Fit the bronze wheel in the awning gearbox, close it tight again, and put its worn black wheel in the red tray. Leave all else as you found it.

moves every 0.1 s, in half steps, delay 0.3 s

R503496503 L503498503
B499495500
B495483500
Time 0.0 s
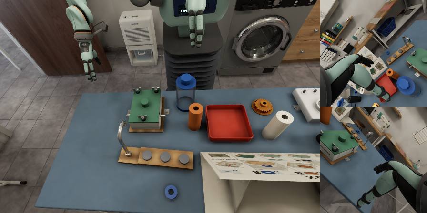C553 R422610381500600500498500400081t513490603i518589604m503590605e414519461 L516566358500600500502500600081t513510603i518411604m503410605e592529388

B491468500
L485494508 B489457500
B488452499
B488455499
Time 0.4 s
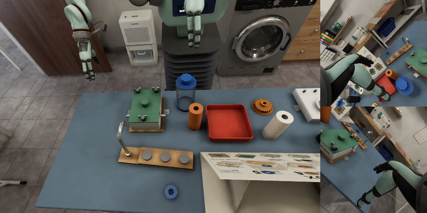C553 R417609383499600500498500400081t513490603i518589604m503590605e407519463 L512566360499600501502499600081t513510603i518411604m503410605e584528390

B490464500
B494478500
hold
hold
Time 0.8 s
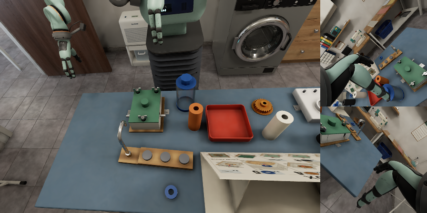C553 R395611389501600500498500400081t513490603i518589604m503590605e392519468 L489565366501600500502500600081t513510603i518411604m503410605e568528394

hold
hold
hold
hold
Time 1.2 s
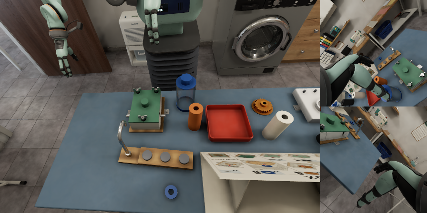C553 R395609389500600500498500400081t513490603i518589604m503590605e386519469 L490566366500600501502499600081t513510603i518411604m503410605e564529396

hold
hold
hold
hold
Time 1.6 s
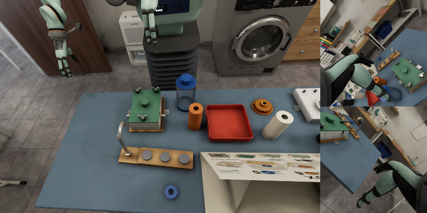C553 R393610390501600500498500400081t513490603i518589604m503590605e386519469 L487565367501600500502500600081t513510603i518411604m503410605e563528396

R518500495500502500500t500505501i500495501m500495500 L511506491500490500500
R543504485500504500500t500510501i500490501m500489500 L521518476500480500500
R569506474500506500500t500511501i500488501m500488500 L533526463500472500500
R587506463500508500500t500513500i500488500m500488500 L543532455500466500500
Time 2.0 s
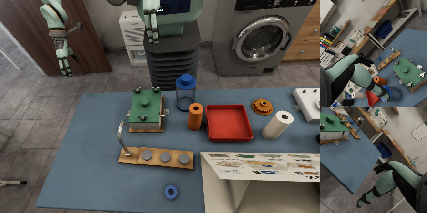C553 R395610389500600500498500400081t513490603i518589604m503590605e386519469 L489566366500600500501500600081t513510603i518411604m503410605e563529396

R591506461500508500500t500512500i500489500m500488500 L544534454499464499500
R586504464497510500500t500511500i500489500m500488500e434720427 L543532455499464499500
R584504463497510500500t500512500i500489500m500488500 L539530457499464501500
R597506461499506501500t500510499i500495499m500497499 L542532457499464501500
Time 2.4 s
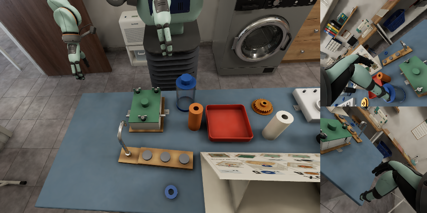C553 R411612382500600501493501400059t513503605i518574606m503576605e377532463 L496573357500600501478499598081t513510603i518411604m503410605e565530395

R601508459500506503500t500499500i500499500m500499500 L547536454499464499500e492528488
R603506458499508501500t500501500i500497500m500497500 L548534452499464499500
R600506461499508501500t501512498i500490499m500495500 L540530458500468500500
R594506464499508501500t500501500i500499500m500499500 L530520470499474501500
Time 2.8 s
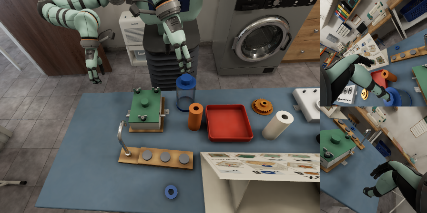C553 R430614374501600500486501401036t513516604i518563605m503565605e370572443 L504580347500600500452500588081t513510603i518411604m503410605e564532394

R578504470499506501500t500505499i500496499m500498499 L516512485497484500500
R558502480499504499500t500496501i500503500m500499500
R532500491499504499500 L502496504
hold
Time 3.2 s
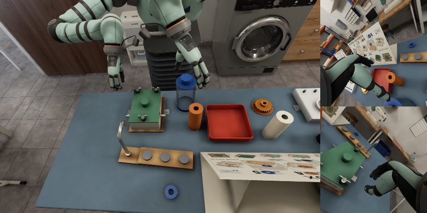C553 R451616364500600501480500402028t513520604i518559605m503562605e385583418 L512587338499600501434499575081t513510603i518411604m503410605e563536392

Rt500499500
R501496501
hold
hold
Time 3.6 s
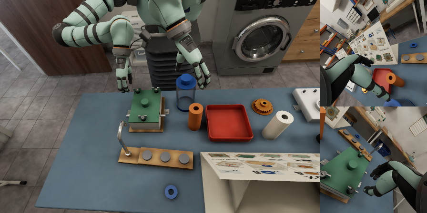C553 R457617362500600500477500403031t513518605i518561605m503561605e393585411 L512587338500600500433500574081t513510603i518411604m503410605e562536392

R502496504 L503496503
R502494504 L503494505
R502494504
hold
hold
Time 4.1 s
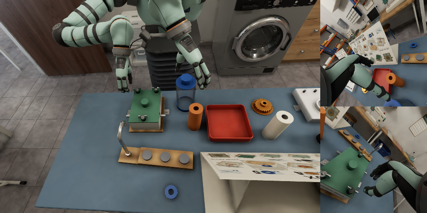C553 R457617362500600500478500403031t513517604i518561605m503561605e393585411 L513587338500600500433500574081t513510603i518411604m503410605e562536392

R511510512
R520526520
R518534519
R512538514
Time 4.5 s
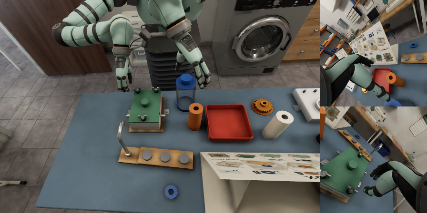C553 R457617363500600500478500403031t513517604i518561605m503561605e393584411 L513587338500600500433500574081t513510603i518411604m503410605e562536392

R507536507
R502530504
R496514499e500520508
R491502495
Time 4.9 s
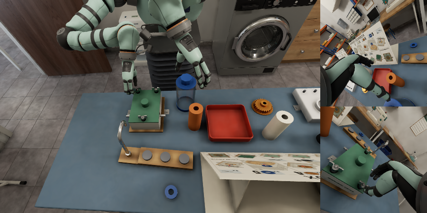C553 R460625366500600500478500403031t513517604i518561605m503561605e394589411 L513587338500600500433500574081t513510603i518411604m503410605e562536392

R490496493
R491496492
R494496489
R495496488
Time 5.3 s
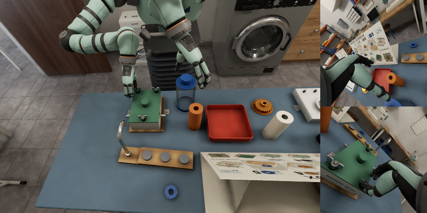C553 R458628365500600500478500403031t513517604i518561605m503561605e394593413 L513587338500600500433500574081t513510603i518411604m503410605e562536392

R498498485t499504500
R502498483t499506499
R510496482
R516496485t501507499
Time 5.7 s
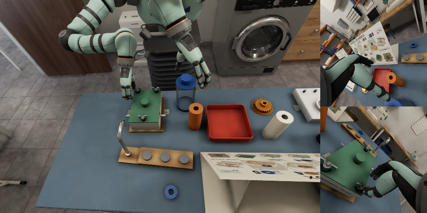C553 R457628362500600500478500403035t513513605i518561605m503561605e393593414 L513587338500600500433500574081t513510603i518411604m503410605e562536392

R522496490t502507499
R527496497t503506500
R524496506t504504500
R519496512
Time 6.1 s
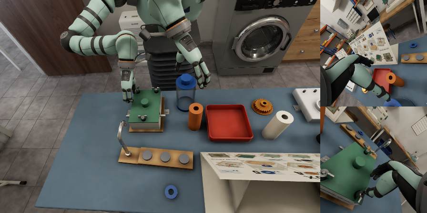C553 R459628358500600500478500403032t510517604i518561605m503561605e396593412 L512587338500600500433500574081t513510603i518411604m503410605e562536392

Rt505499501
Rt505497501
Rt504496501
R504498504t504495501
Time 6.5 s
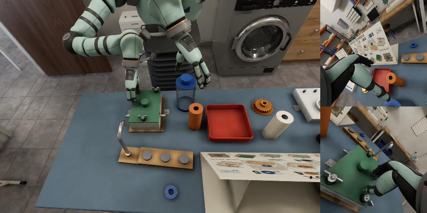C553 R463628359500600500478500403025t511523603i518561605m503561605e399594409 L512587338500600500433500574081t513510603i518411604m503410605e562536392

Rt503494501
Rt503494501
Rt502494500
Rt502494500
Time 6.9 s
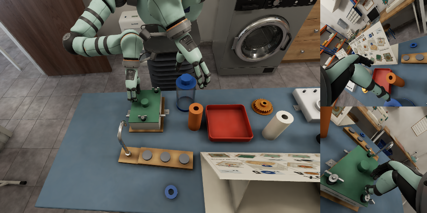C553 R463628359500600500478500403027t513522604i518561605m503561605e399594409 L512587338500600500433500574081t513510603i518411604m503410605e562536392

hold
Rt501494500
Rt501495501
hold
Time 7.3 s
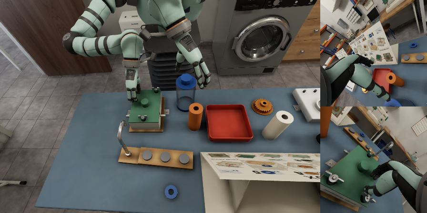C553 R463628359500600500478500403030t514519604i518561605m503561605e399594409 L512587338500600500433500574081t513510603i518411604m503410605e562536392

hold
Rt500496500
R506498508
R509498514
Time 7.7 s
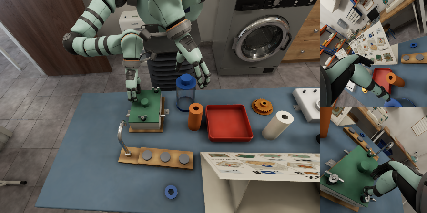C553 R463628359500600500478500403031t514517605i518561605m503561605e399594409 L512587338500600500433500574081t513510603i518411604m503410605e562536392

R511498523t500496500
R507498534
R499496537
R480496531
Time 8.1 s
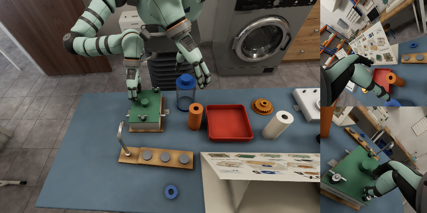C553 R464628360500600500478500403031t514518604i518561605m503561605e399594409 L512587338500600500433500574081t513510603i518411604m503410605e562536392

R465496515t498498500
R461498495t496499500
R471498479t496501500
R484498467t495502500 L501498501
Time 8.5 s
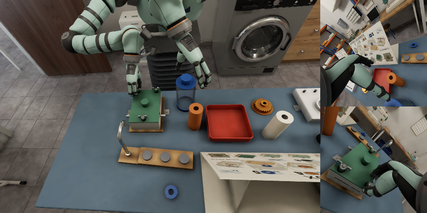C553 R462628367500600500478500403034t516515605i518561605m503561605e397593411 L513587338500600500433500574081t513510603i518411604m503410605e562536392

R501496463t496505500
R520496469
R533496481t500508499
R540494498
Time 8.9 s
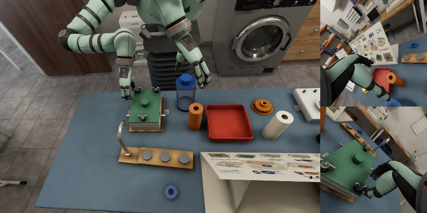C553 R457628361500600500478500403037t512512605i518561605m503561605e393593414 L513587338500600500433500574081t513510603i518411604m503410605e562536392

R539496516t504507499
R530496532t506504500
R515496540t506500501
R495498541t505496501
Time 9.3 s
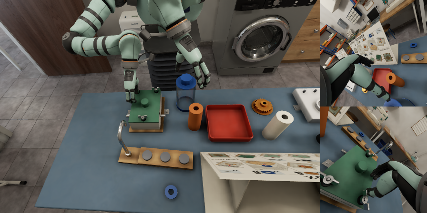C553 R463628358500600500478500403029t507519604i518561605m503561605e398593409 L512587338500600500433500574081t513510603i518411604m503410605e562536392

R478498534t503494501
R466498517t501493501
R462496498t498493501
R468496479
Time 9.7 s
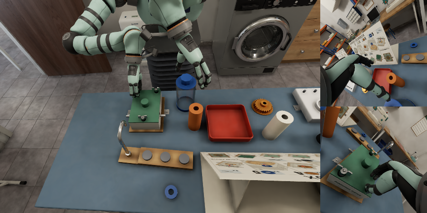C553 R464628365500600500478500403025t515524604i518561605m503561605e398593409 L513587338500600500433500574081t513510603i518411604m503410605e563536392

R480498469t494498500
R498498463t493502500
R518496465
R533496478t497507499
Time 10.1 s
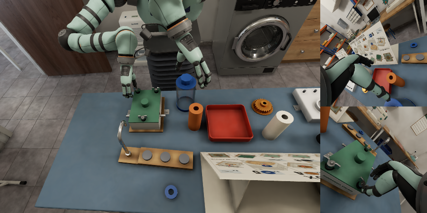C553 R457628364500600500478500403036t517513605i518561605m503561605e393592414 L513587338500600500433500574081t513510603i518411604m503410605e563536392

R541496496t501508499
R539494516t504508499
R530496530t506505500
R515498540t507500501
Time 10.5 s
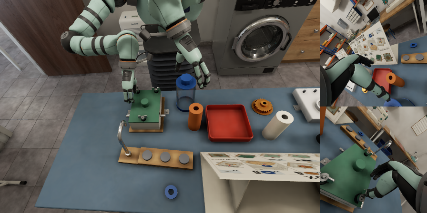C553 R461628358500600500478500403034t507514604i518561605m503561605e397593410 L512587338500600500433500574081t513510603i518411604m503410605e562536392

R497498543t506497501
R478498534t504494501
R466496517t501493501
R462496498t498493501
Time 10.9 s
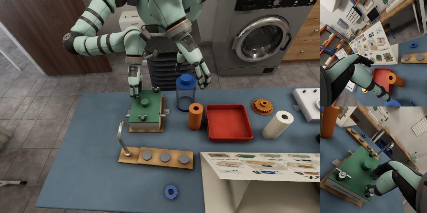C553 R465627363500600500478500402024t513524604i518561605m503561605e400593408 L513587338500600500433500574081t513510603i518411604m503410605e562536392

R468496482
R480496469t494498500
R497498462t494502500
R518498465t495504499
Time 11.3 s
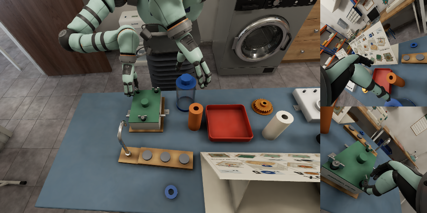C553 R458627365500600500478500403033t518515605i518561605m503561605e394592413 L513587338500600500433500574081t513510603i518411604m503410605e563536392

R533496478t499503499
R540494498
R538494515
R527496530t501501500
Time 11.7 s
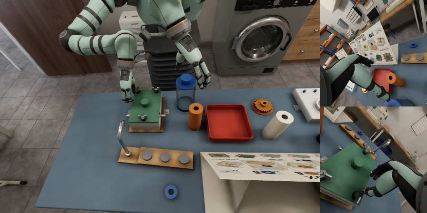C553 R459628358500600500478500403033t512516605i518561605m503561605e395592412 L512587338500600500433500574081t513510603i518411604m503410605e562536392

R511498539
R492498539
R479496529
R470496513
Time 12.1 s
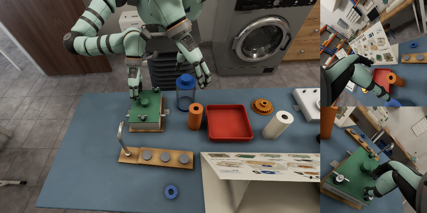C553 R465627362500600500478500403031t513517604i518561605m503561605e400593408 L513587338500600500433500574081t513510603i518411604m503410605e562536392

R469496496
R478498488
R491498489e497508506
R497496495
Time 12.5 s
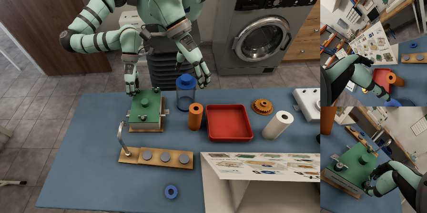C553 R460627366500600500478500403031t513518604i518561605m503561605e395592412 L513587338500600500433500574081t513510603i518411604m503410605e562536392

hold
hold
R503484505
R506470508500498500500
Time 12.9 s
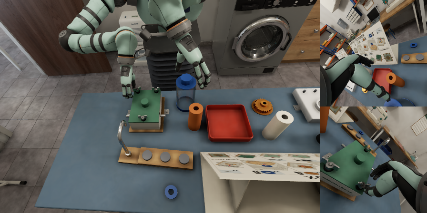C553 R458627364500600500478500403031t513518604i518561605m503561605e393593413 L513587338500600500433500574081t513510603i518411604m503410605e562536392

R517466508500494500500
R534470504500486500500
R557482503500476500500
R577492502500470500500
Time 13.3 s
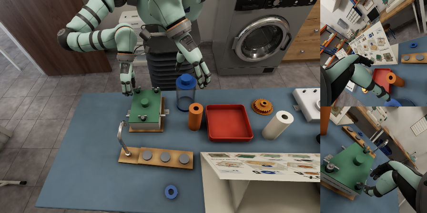C553 R458624364500600500479500402031t513518604i518561605m503561605e393591413 L513587338500600500433500574081t513510603i518411604m503410605e562536392

R582496501500468500500
R578500503500468500500
R557512503499476499500
R531522504499488499500
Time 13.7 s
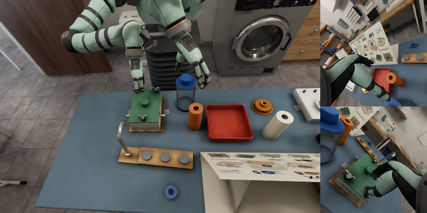C553 R472621365500600500498500400031t513518604i518561605m503561605e400591407 L513587338500600500433500574081t513510603i518411604m503410605e562536392

R513528504
R503526503500498500500
R496516499
R491504495
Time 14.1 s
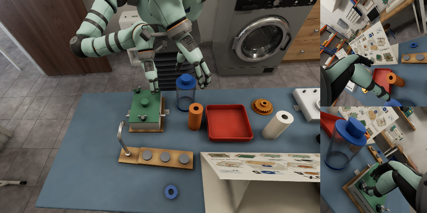C553 R482625365500600500512500401031t513518604i518561605m503561605e407595404 L513587338500600500433500574081t513510603i518411604m503410605e562536392

R488498492
R490496493
R492496490
R495496488t499501500
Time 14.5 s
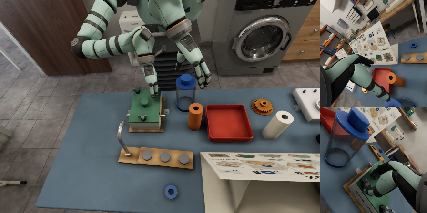C553 R481628364500600500513500401031t513517604i518561605m503561605e407598405 L513587338500600500433500574081t513510603i518411604m503410605e562536392

R499496483t498503500
R502498480t497504500
R508498483t497506500
R515496486t499507500
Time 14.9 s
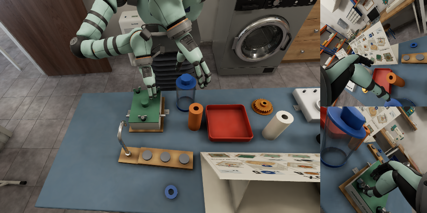C553 R479628361500600500513500401035t514514605i518561605m503561605e406597406 L513587338500600500433500574081t513510603i518411604m503410605e562536392

R522496490t501507499
R525496496t502507499
R523496504t503506499
R519496512t504504500
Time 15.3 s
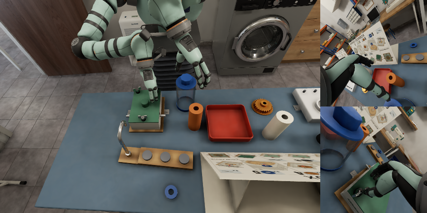C553 R481628357500600500513500401033t510516605i518561605m503561605e408597405 L512587338500600500433500574081t513510603i518411604m503410605e562536392

hold
Rt505500500
hold
Rt505497501
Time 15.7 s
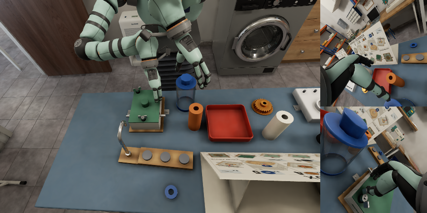C553 R485628358500600500513500401026t510522604i518561605m503561605e412597403 L513587338500600500433500574081t513510603i518411604m503410605e562536392

Rt505496501
Rt504495501
Rt504495501
hold
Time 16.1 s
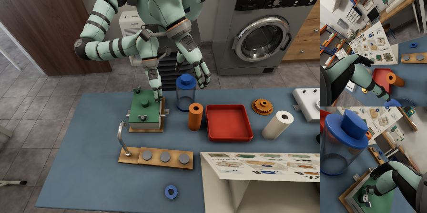C553 R485628358500600500513500401026t512522604i518561605m503561605e412598403 L513587338500600500433500574081t513510603i518411604m503410605e562536392

Rt503495500
Rt502495500
R503498505
R508498512
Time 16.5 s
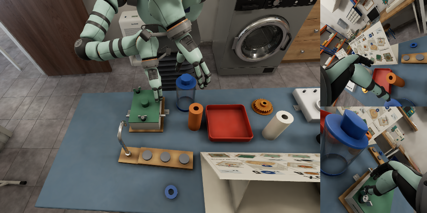C553 R485628358500600500513500401029t514519605i518561605m503561605e412597403 L513587338500600500433500574081t513510603i518411604m503410605e562536392

R511498521t501496500
R509498532
R502496537t500495500
R485496532t499495501
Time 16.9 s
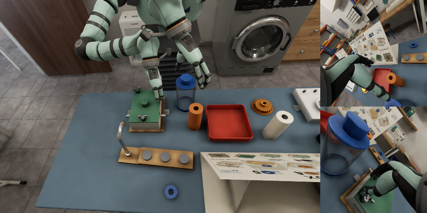C553 R486628359500600500513500401030t514518604i518561605m503561605e412598403 L513587338500600500433500574081t513510603i518411604m503410605e563536392

R469498520t498496501
R462498501t497498501
R464496484t496499500
R479498470t495501500
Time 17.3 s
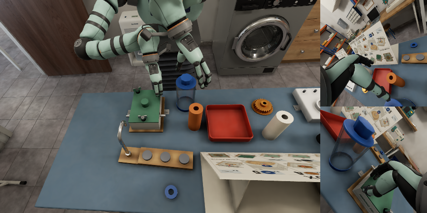C553 R485628365500600500513500401033t516515605i518561605m503561605e410598404 L513587338500600500433500574081t513510603i518411604m503410605e563536392

R495498463500500500500t495503499
R514496467t495505499
R530496476t497507499
R539496492t499507499
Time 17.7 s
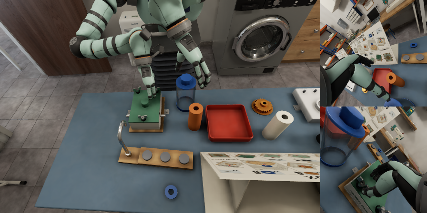C553 R479628361500600500513500401037t514512605i518561605m503561605e405597406 L513587338500600500433500574081t513510603i518411604m503410605e562536392

R540496512t502507499
R531496528t504506500
R518496540t506504500
R499496543t507500501
